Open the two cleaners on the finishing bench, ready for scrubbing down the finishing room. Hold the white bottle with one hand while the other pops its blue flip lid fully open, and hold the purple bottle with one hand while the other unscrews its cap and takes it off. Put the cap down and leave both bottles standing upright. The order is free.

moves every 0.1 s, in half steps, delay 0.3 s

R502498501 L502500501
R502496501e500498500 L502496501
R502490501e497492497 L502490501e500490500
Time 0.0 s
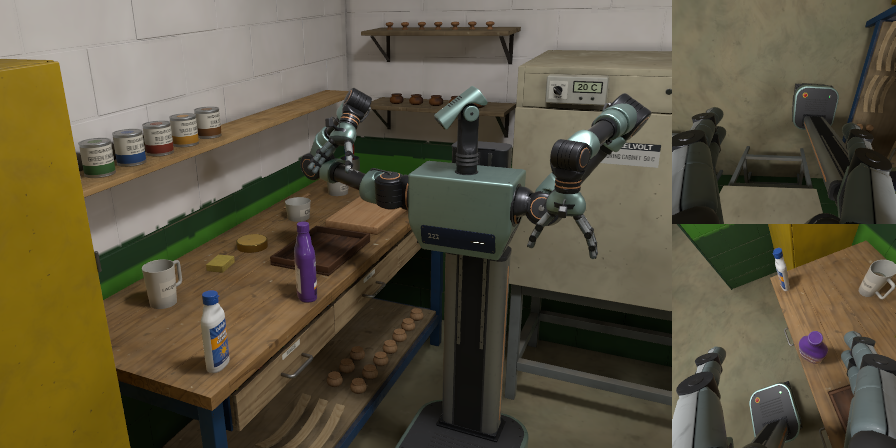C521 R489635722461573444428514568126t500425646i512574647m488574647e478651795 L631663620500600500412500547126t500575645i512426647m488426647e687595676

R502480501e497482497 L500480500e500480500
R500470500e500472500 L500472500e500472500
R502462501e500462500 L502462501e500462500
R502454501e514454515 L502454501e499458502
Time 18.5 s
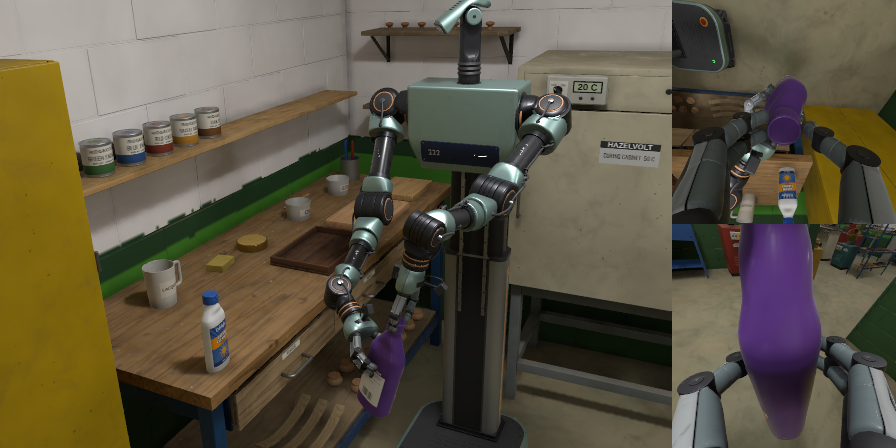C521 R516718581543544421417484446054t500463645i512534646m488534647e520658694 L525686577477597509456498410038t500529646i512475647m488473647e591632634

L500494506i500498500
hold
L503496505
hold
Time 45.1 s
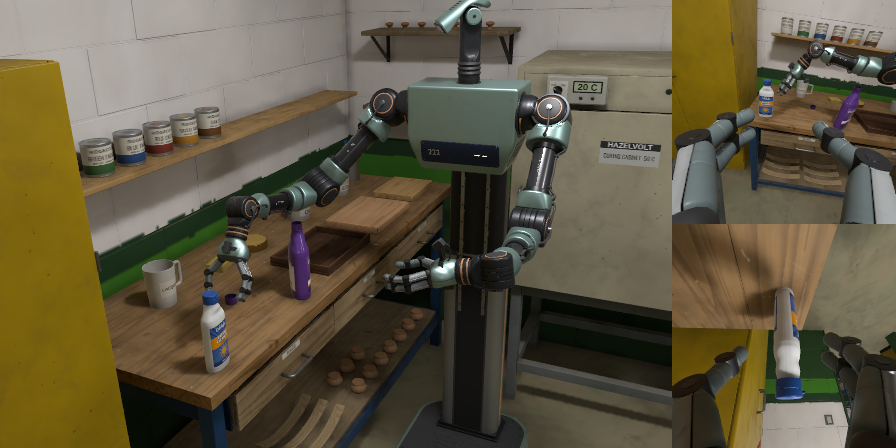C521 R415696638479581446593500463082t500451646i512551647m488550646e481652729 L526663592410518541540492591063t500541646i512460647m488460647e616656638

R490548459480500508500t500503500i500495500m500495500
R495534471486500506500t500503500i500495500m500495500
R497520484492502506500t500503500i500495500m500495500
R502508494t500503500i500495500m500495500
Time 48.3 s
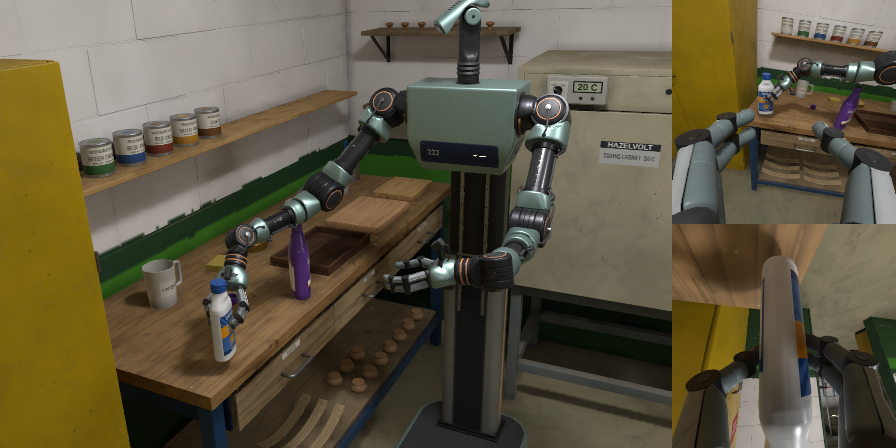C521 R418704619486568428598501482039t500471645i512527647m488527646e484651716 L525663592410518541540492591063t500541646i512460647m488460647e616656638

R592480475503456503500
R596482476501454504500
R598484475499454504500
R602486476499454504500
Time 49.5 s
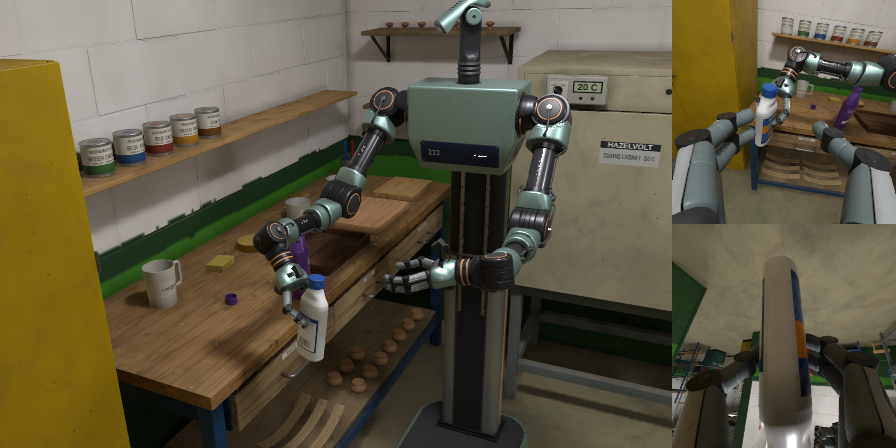C521 R478697602545571445570510571039t500471645i512527647m488527646e498652700 L526664592410518541540492591063t500541646i512460647m488460647e616656639

R561492494494478500500 L476528515
R532492500496488499500 L476524515
R511494504498496499500 L481518513
L493510510
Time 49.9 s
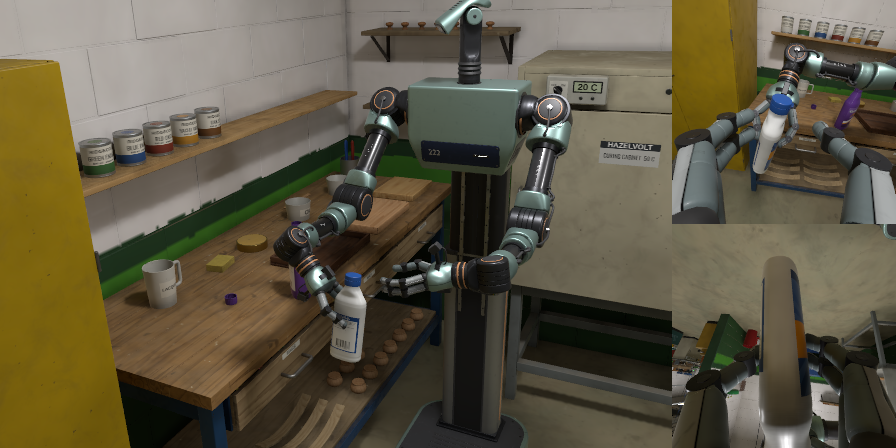C521 R499696598558568455548517586039t500471645i512527647m488527646e505653694 L523666593410517541540492591063t500541646i512460647m488460647e615656639

R501494504
L503496503
hold
hold
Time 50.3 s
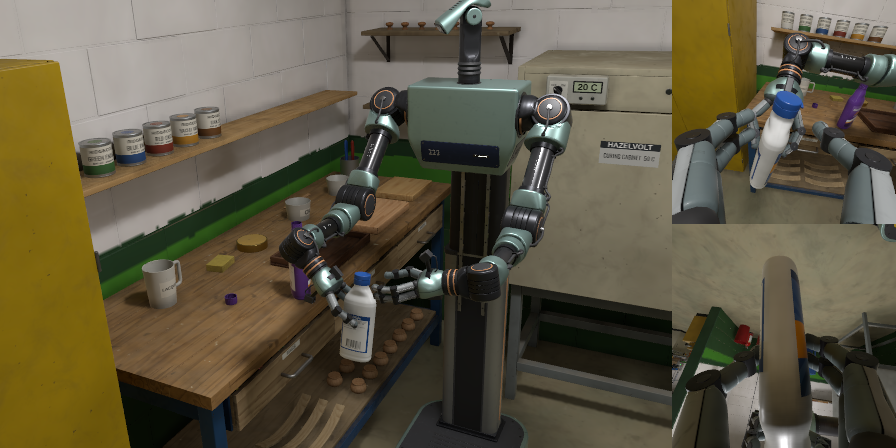C521 R502695598561567457543518588039t500471645i512527647m488527646e507653693 L519671595410517541540492591063t500541646i512460647m488460647e612655640

hold
hold
L501496504
hold
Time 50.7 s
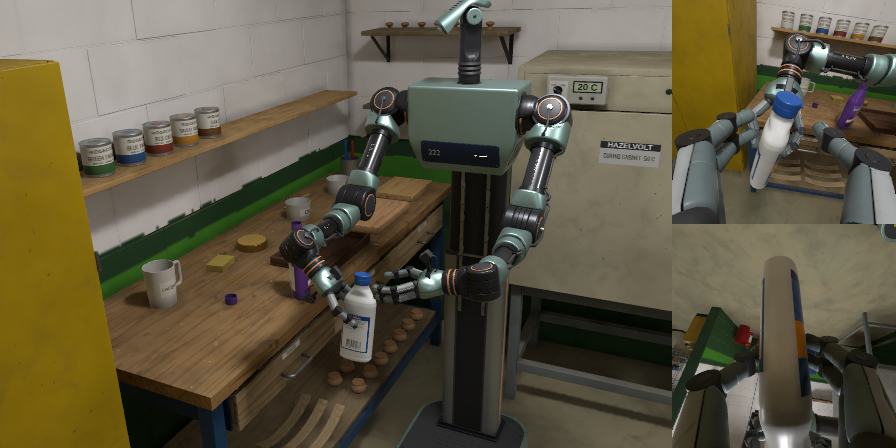C521 R503696598561567457543518588039t500471645i512527647m488527646e507653693 L519671595410518541540492591063t500541646i512460647m488460647e612655640

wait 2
L486498512t500495500i500505500m500505500
L468500521499500497500
L455502528499498496500i500505500m500505500
L455504528t500496499m500503499
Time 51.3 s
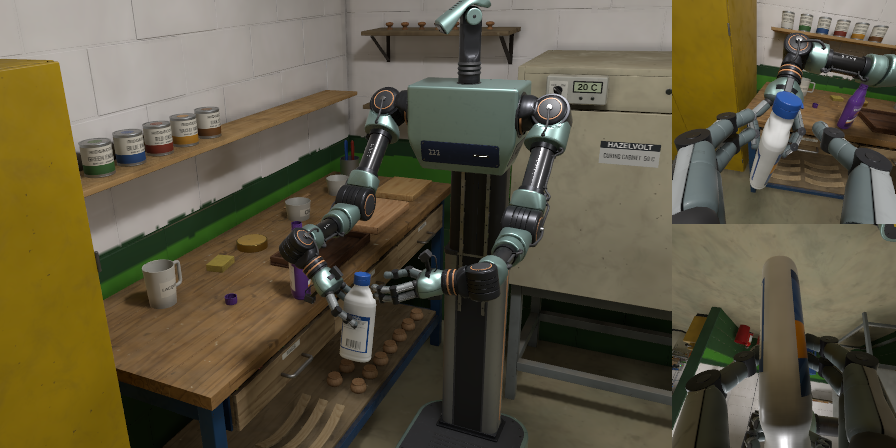C521 R502695598561567457543518588039t500471645i512527647m488527646e507653693 L519671595410518541540492591063t500541646i512460647m488460647e612655640

L464504522499500497500t500487497i500509498m500510498
L476502515t500499500i500501500m500501500
L489500509
Lt500506501m500496501
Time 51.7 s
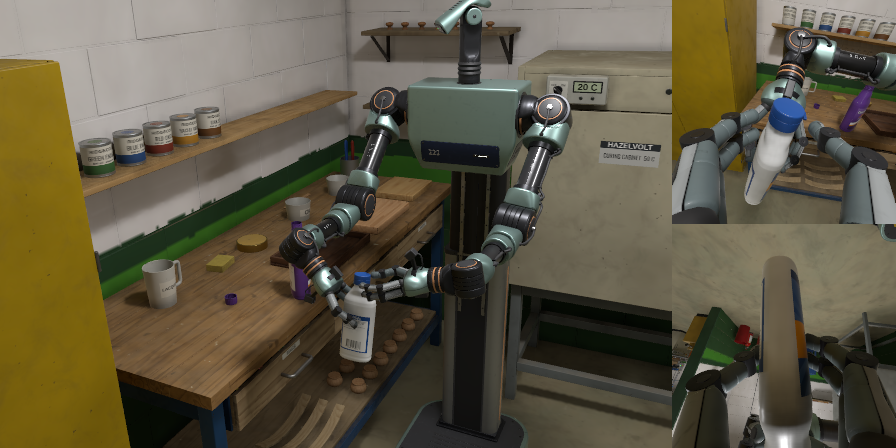C521 R502696598561567457543518588039t500471645i512527647m488527646e507653693 L509672600410519540539491592052t500535645i512465647m488466646e606654643

hold
Lm500499500
Lt500496500i500504500m500504500
Lt500495500i500505500m500505500
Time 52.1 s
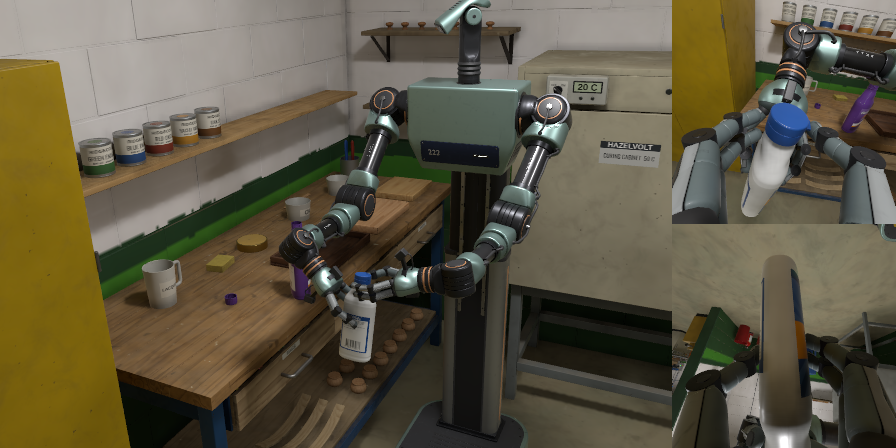C521 R502696598561567457543518588039t500471645i512527647m488527646e507653693 L507673601411520540540492591050t500534645i512467647m488467647e604653643

Lt500495500i500505500m500505500
Lt500498500i500501500m500501500
Lt500491498i500507499m500507499
Lt500479493i500516495m500517495
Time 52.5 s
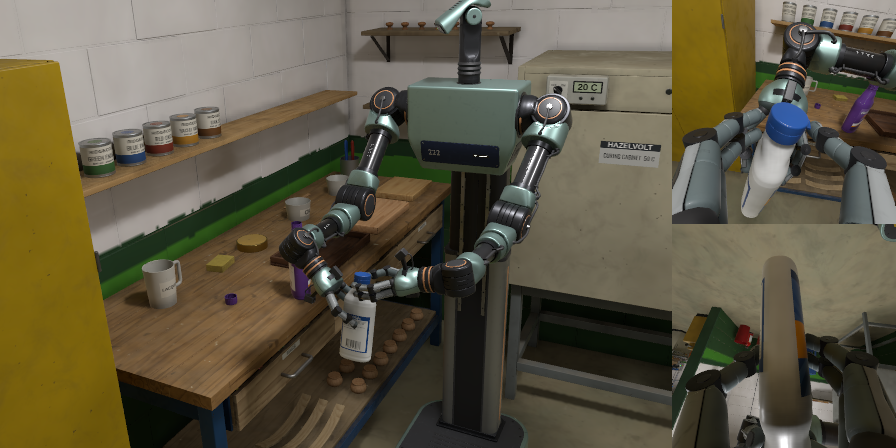C521 R502695598561567457543518588039t500471645i512527647m488527646e507653693 L507673601411520540539492592047t500533646i512469647m488468647e604653643

Lt500470487i500523492m500525492
L503490503t500478491i500515495m500522493
L505484504500498500500t500481494i500512497m500519495
L504480506t500486496i500510498m500516496
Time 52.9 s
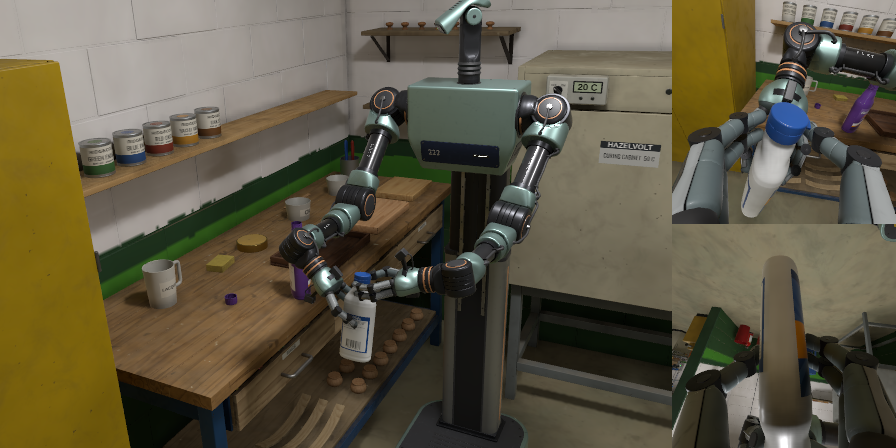C521 R502696598561567457543518588039t500471645i512527647m488527646e507653693 L507673601411520540539492592037t500527645i512475646m488470647e604653643

L503478505501500503500t500488497i500508498m500514497
L503474505t500491498i500507499m500513498
L503472503t500493499i500505499m500511498
L501468503499500502500t500495499i500504499m500510498
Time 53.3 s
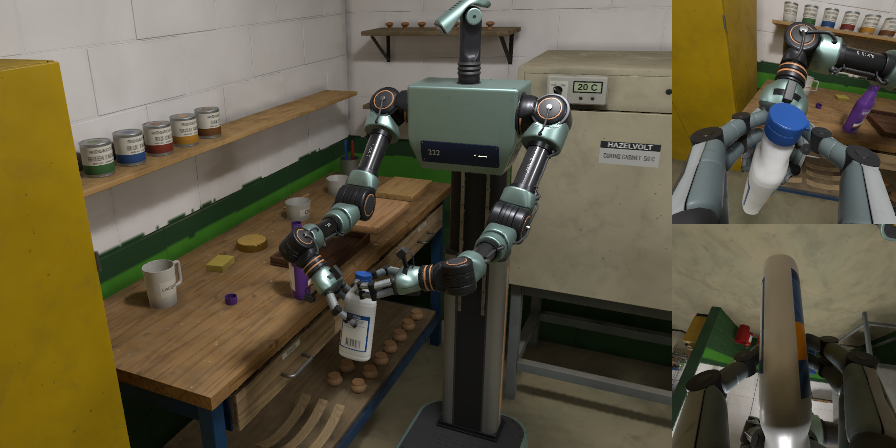C521 R502695598561567457543518588039t500472645i512527647m488527646e507653693 L507672601410521539538492592035t500525644i512476645m488470646e605654644

L500466500497500503500t500498500i500503500m500508499
L500472494492500504500t500498500i500502500m500505499
L498474487488500505500t500501501m500502500
L494472479483500507500
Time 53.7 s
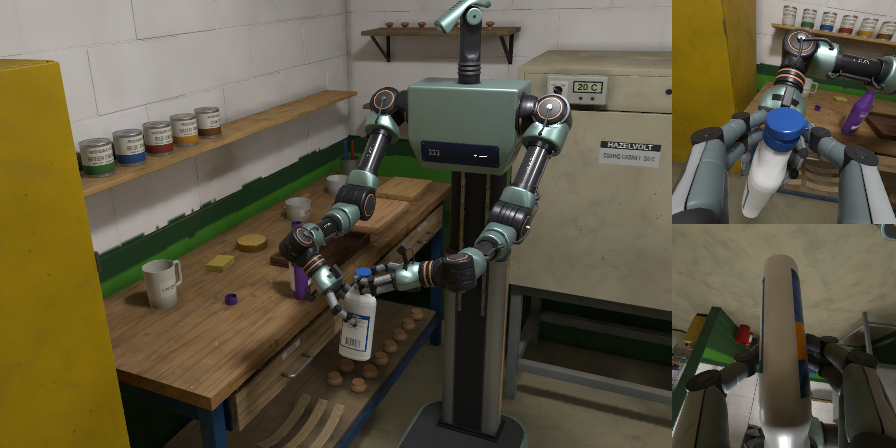C521 R502695598561567457543518588039t500472645i512527647m488527646e507653693 L507668601410520539539493592031t500523644i512477646m488473646e604654644

L491470474480500510500
L490472472475498511500t500506501i500495501m500495501
L489474469474498510500m500495501
L491482476479500508500
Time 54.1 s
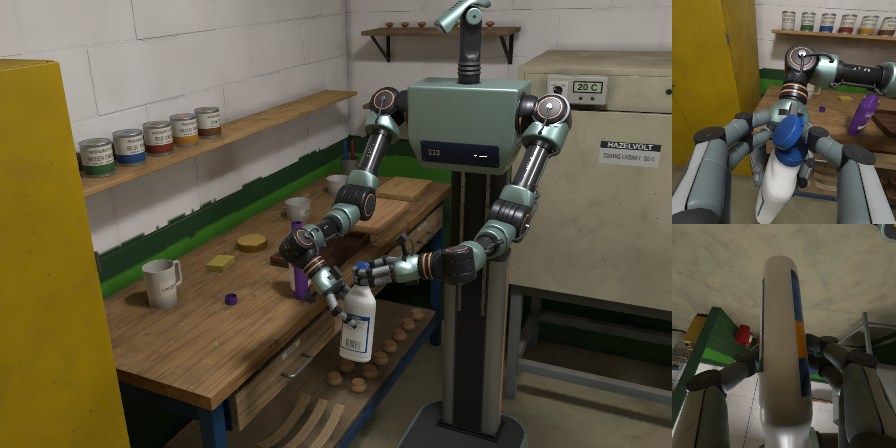C521 R502696598561567457543518588039t500471645i512527647m488527646e507653693 L506663598410520538539501592027t500522645i512478646m488478646e604652642

L497492489490500505500
L502498501
Li500499500
hold
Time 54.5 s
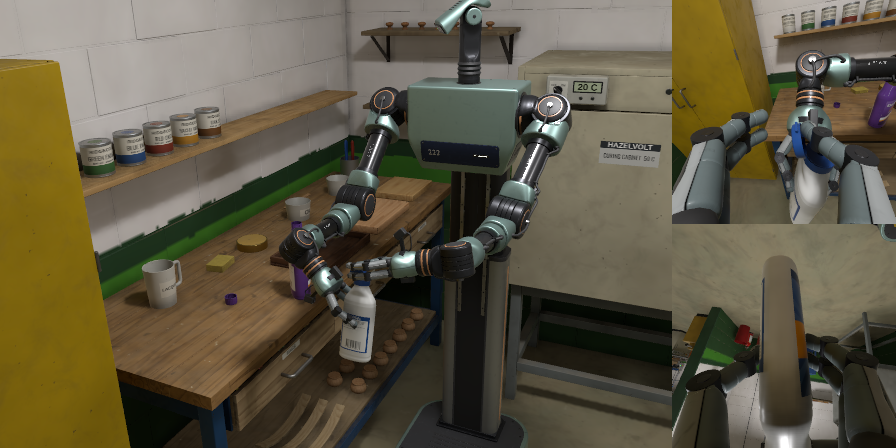C521 R502695598561567457543518588039t500471645i512527647m488527646e507653693 L503659591408519534538519591036t500528646i512474647m488474647e602647638

L502496501497500501500t500502500i500497500m500498500
Rt500531487i500470488 L498496493492500504500
L495496484487500506500i500498500
L493500481486500506500
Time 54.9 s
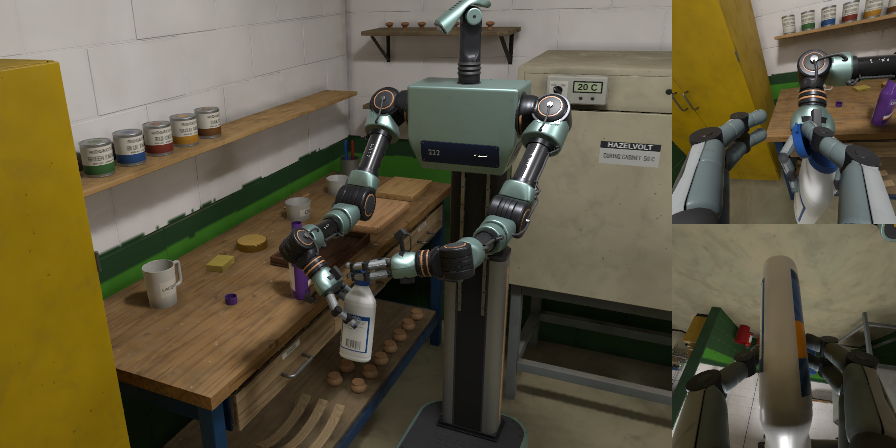C521 R502695598561567457543518588039t500471645i512527647m488527646e507653693 L503659591408519534537520590038t500528646i512473647m488473647e602647637

L494502486488500505500
L499504491493500502500
L501502496
hold
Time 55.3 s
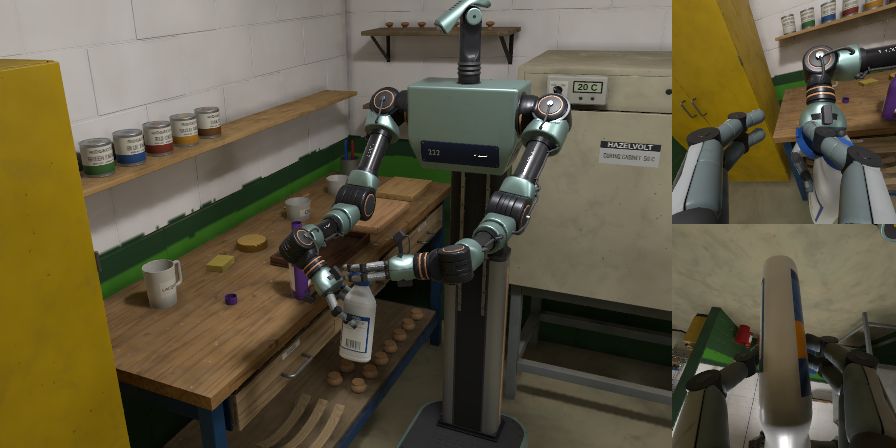C521 R502696598561567457543518588039t500471645i512527647m488527646e507653693 L501659587407518533537529588042t500530646i512471647m488471647e601644634

hold
L515482507
L529464507
L559442500
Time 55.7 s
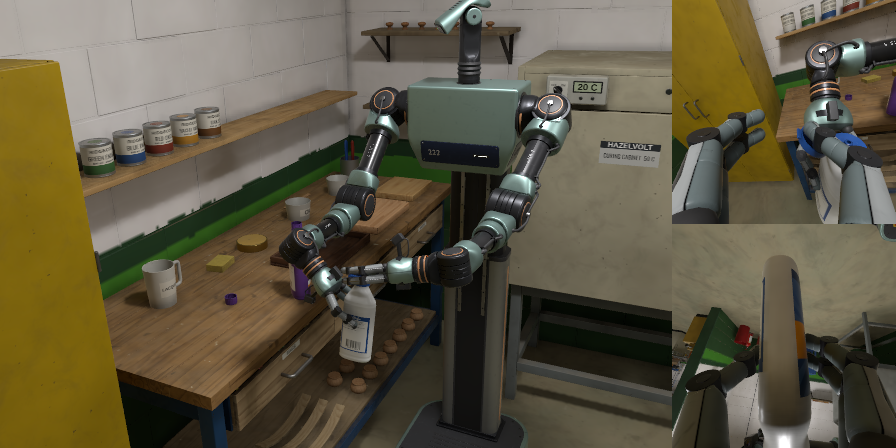C521 R502696598561567457544517588039t500471645i512527647m488527646e507653693 L500660585407518532537531588042t500531646i512471647m488471647e600641632

R498494506 L582434493499500502500
R480494508502508501500 L586440488
R455496511504518499500 L569458487
R423498517509530499500 L538476491
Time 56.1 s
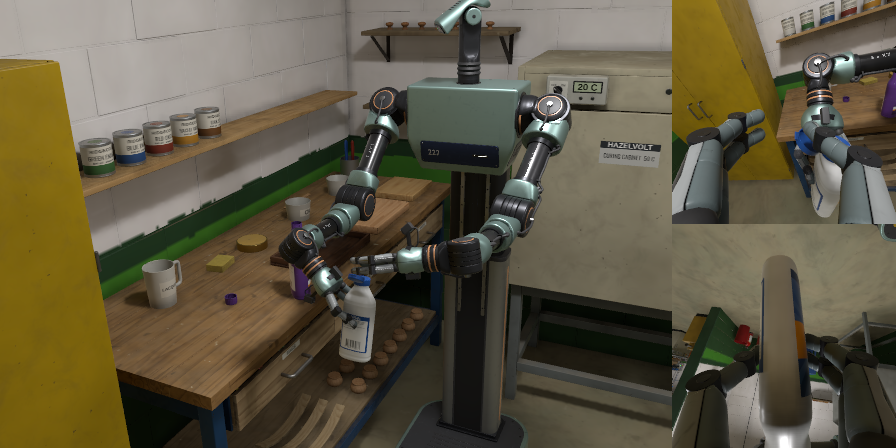C521 R502696598561567457543518588039t500471645i512527647m488527646e507653693 L508652585407519532536531588042t500530646i512471647m488471647e604646634

R400498523511538499500
R385498526511544499500
R381498529509548499500 L500498506
R388496529507548498500
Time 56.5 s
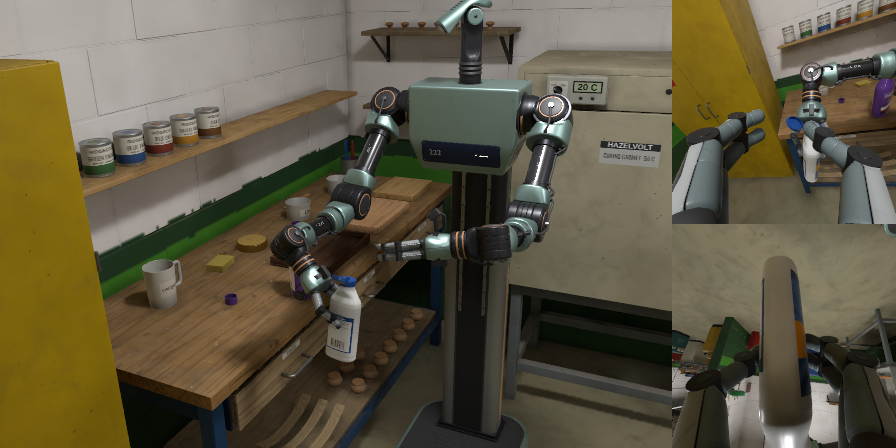C521 R491696600554569451556513582039t500471645i512527647m488527646e503653696 L520645582407518532536531588042t500530646i512471647m488471647e612649633

R392496528505548497500
R394496529503548497500
R398498530503548497500
R397500532501550496500
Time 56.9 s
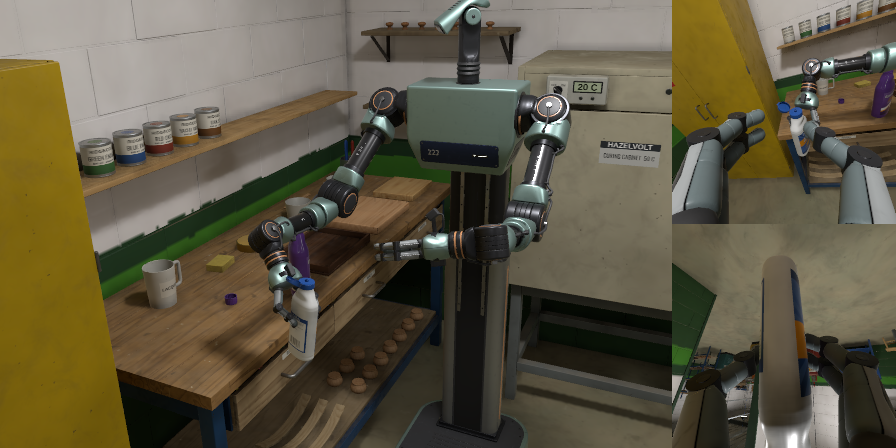C521 R466697605537571440580507559039t500471645i512527647m488527646e495652703 L519645583407518532536531588042t500530646i512471647m488471647e612649633

R401502533499550496500
R407506533497548497500 L503496503
R411508535496548499500
R418512534494548498500
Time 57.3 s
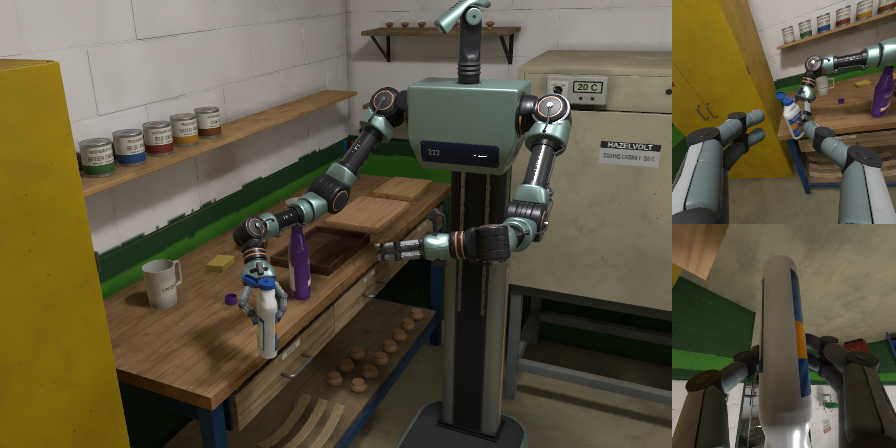C521 R444698610517571432596504528039t500471645i512527647m488527646e488651709 L519645582407518532536531588042t500530646i512471647m488471647e612649633

R422518534492548498500
R430526536492548499500
R438532535491546501500
R458538526491534501500
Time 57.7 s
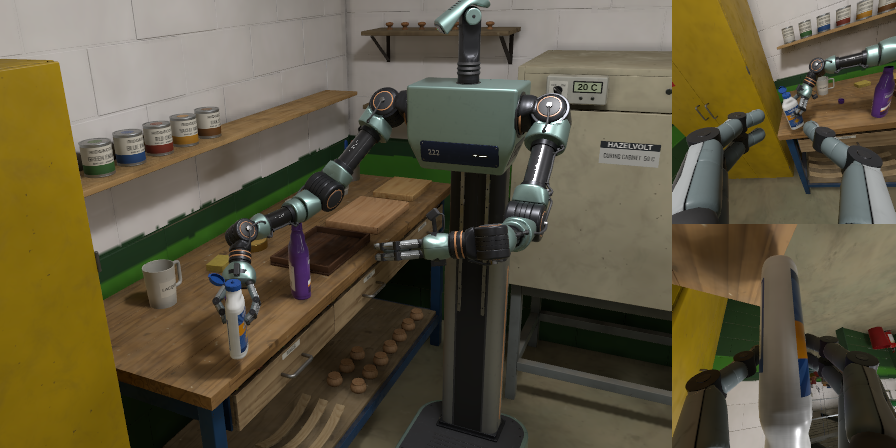C521 R424702616495569428600501494039t500471645i512527647m488527646e484650714 L519645582407518532536531588042t500530646i512471647m488471647e612649633

R475540519493522502500
R493534510497512501500
R503520503
R506506502
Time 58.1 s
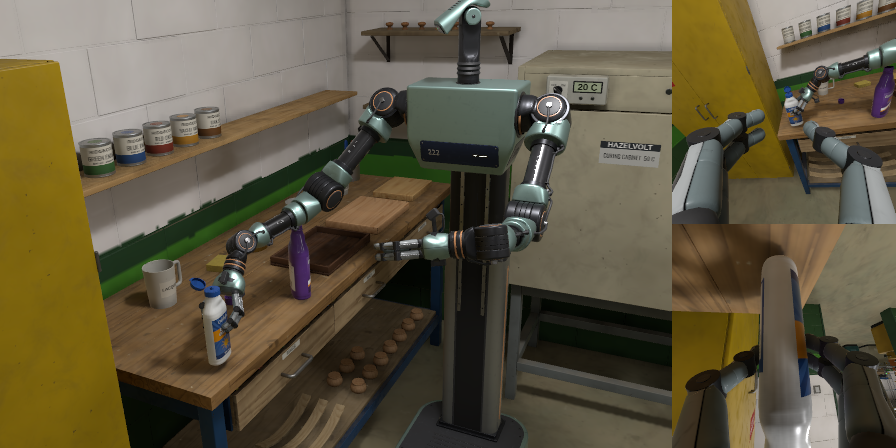C521 R411710622475565428594499466039t500471645i512527647m488527646e484651716 L519645583407518532536531588042t500530646i512471647m488471647e612649633

hold
hold
hold
Rt500524492i500477492m500478493
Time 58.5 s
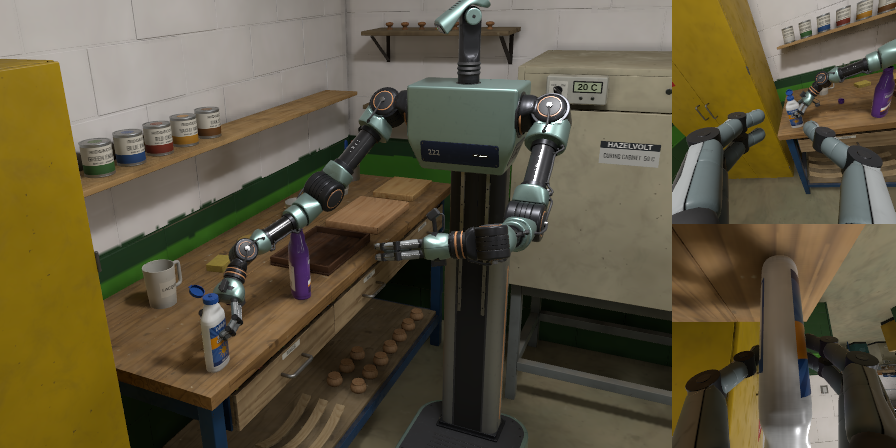C521 R410715623472564428593499463039t500471645i512527647m488527646e484650713 L519645582407518532536531588042t500530646i512471647m488471647e612649633

Rt500509498i500492498m500492498
Rt500499500i500501500m500501500
Rt500498500i500502500m500502500
Rt500497500i500503500m500503500
Rt500497500i500504500m500504500
R506490506503500499500t500488500i500513500m500513500
R507482511505500497500t500489500
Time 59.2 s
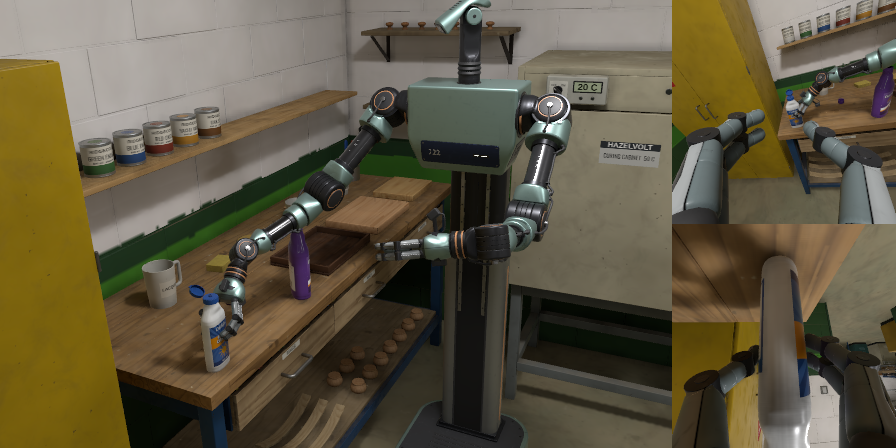C521 R410715623472564429593499463043t500469645i512529647m488529647e484650713 L519645582407518532536531588042t500530646i512471647m488471647e612649633

R510470522509500497500t500492500
R515458532512500495500
R523440547519500493500
R525428559524500491500
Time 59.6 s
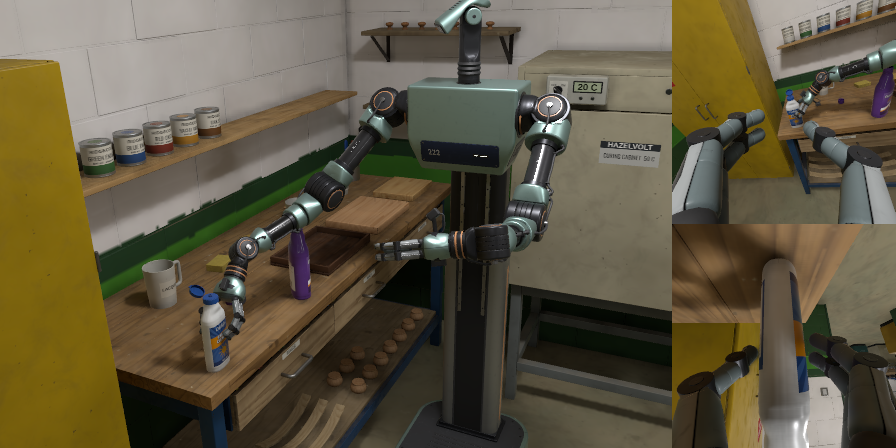C521 R411714624473566430593499463061t500460645i512538647m488538647e485651715 L519645582407518532536531588042t500530646i512471647m488471647e612649633

R526420563526500490500
R525422559526500490500
R525416548520500492500
R523414535513500494500
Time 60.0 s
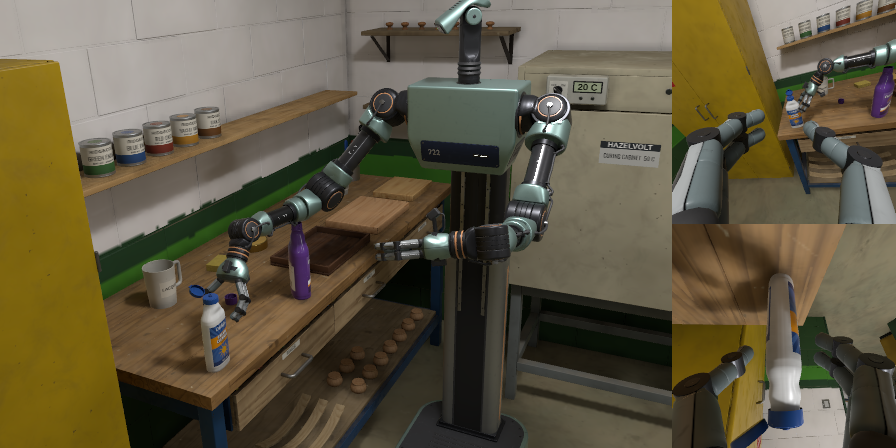C521 R414703633476576439593500463068t500457645i512542647m488542647e484654727 L519645583407518532536531588042t500530646i512471647m488471647e612649633

R519426521
R513442511
R508468507
hold
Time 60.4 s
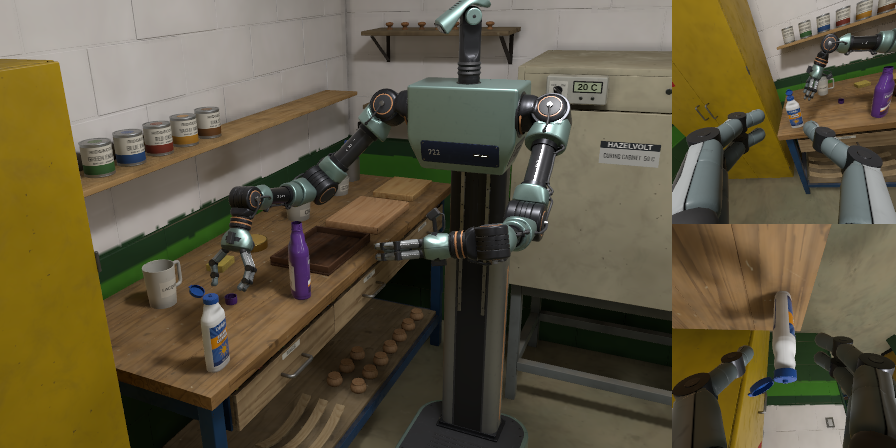C521 R419687643480584451593500462068t500457645i512542647m488542647e479651735 L519645583407518532536531588042t500530646i512471647m488471647e612649633

hold
hold
hold
hold
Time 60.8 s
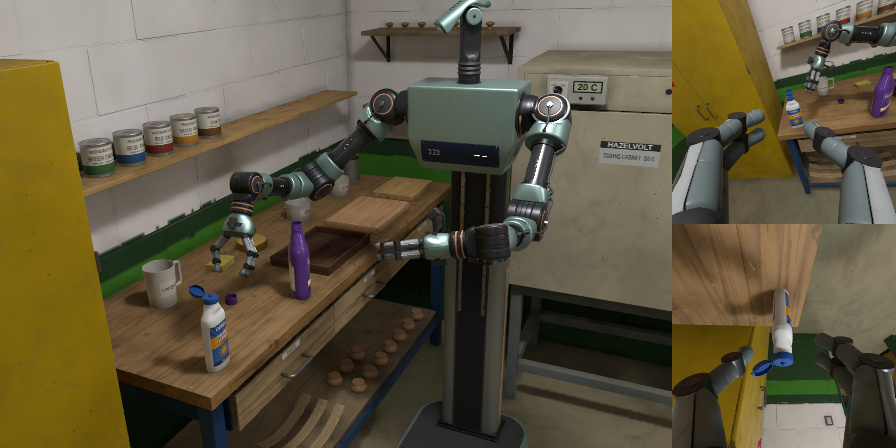C521 R420680645480585451593500462068t500457645i512542647m488542647e477649737 L519645583407518532536531588042t500530646i512471647m488471647e612649633

R504496499
hold
hold
hold
hold
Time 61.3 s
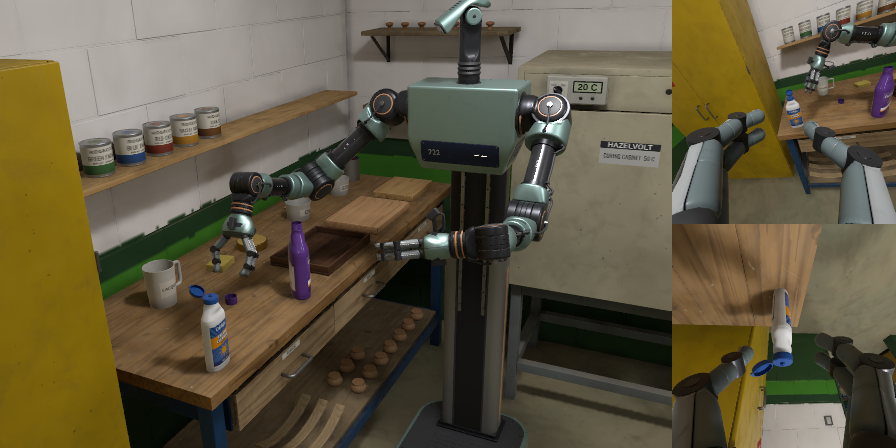C521 R420680645481585451593499463068t500457645i512542647m488542647e477649737 L519645583407518532536531588042t500530646i512471647m488471647e612649633

hold
hold
hold
hold
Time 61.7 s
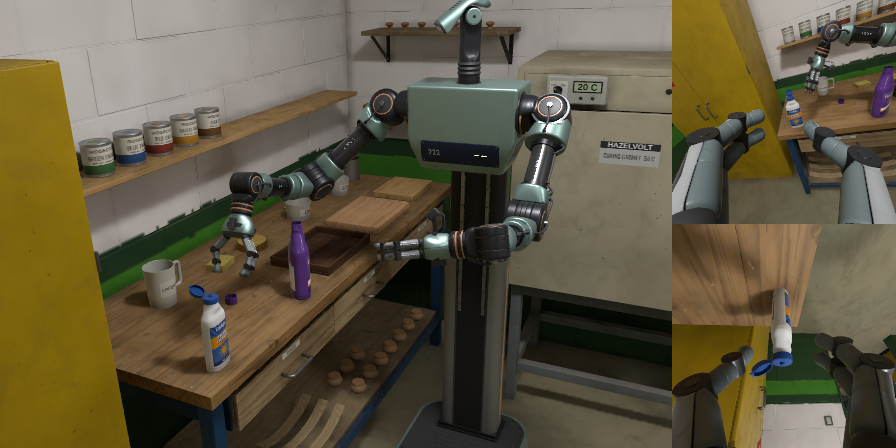C521 R420680645481585451593499463068t500457645i512542647m488542647e477649737 L519645583407518532536531588042t500530646i512471647m488471647e612649633

hold
hold
hold
hold
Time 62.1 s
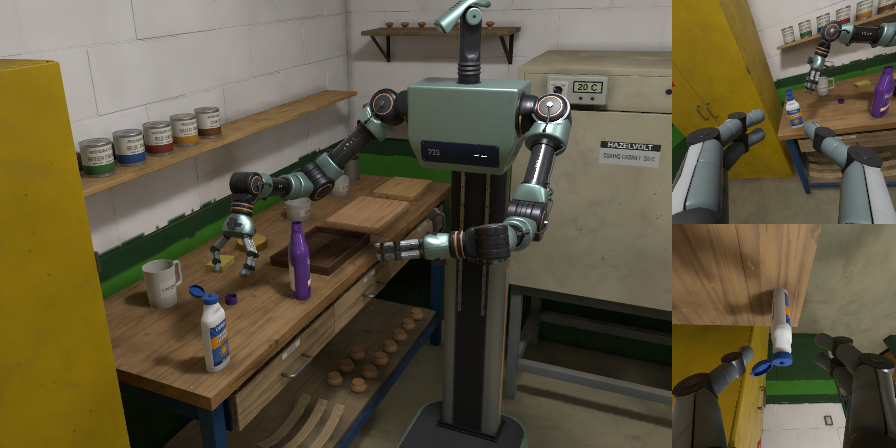C521 R420680645481585451593499463068t500457645i512542647m488542647e477649737 L519645583407518532536531588042t500530646i512471647m488471647e612649633

done
